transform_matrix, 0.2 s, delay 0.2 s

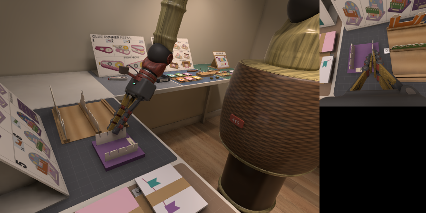R 595 -99 49, 57 24 -78, 22 -97 -14, 1. Camera 669 389 356, -37 -83 -42, -93 37 8
matrix: 0.791 0.222 0.570 0.595 0.095 -0.965 0.243 -0.099 0.605 -0.138 -0.785 0.049; gripper: 0.001

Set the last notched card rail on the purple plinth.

matrix: 0.791 0.222 0.570 0.597 0.103 -0.967 0.233 -0.102 0.603 -0.126 -0.788 0.045; gripper: 0.000
